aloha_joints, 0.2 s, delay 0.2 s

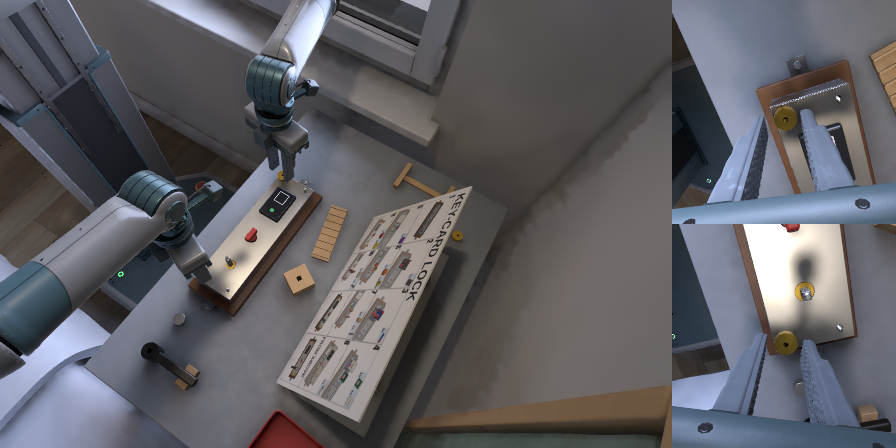R joints 50 35 -103 118 -137 77 -156, 359 -136 88, -1 0 -100, 93 -37 -1, 35. L joints 30 36 -77 118 37 -90 157, 360 141 88, 0 0 -100, 99 -17 0, 35. Torso joints 888. Base. Camera 704 -260 852, -20 41 -89, 85 52 5
[0.532, 0.625, -1.352, 2.063, 0.647, -1.565, 2.743, 0.27, 0.875, 0.613, -1.794, 2.059, -2.386, 1.345, -2.724, 0.27, 0.888, 0.000, 0.000, 0.000]

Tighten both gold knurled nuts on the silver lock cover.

[0.517, 0.616, -1.356, 2.017, 0.631, -1.531, 2.722, 0.13, 0.854, 0.602, -1.804, 2.014, -2.412, 1.316, -2.730, 0.13, 0.888, 0.000, 0.000, 0.000]
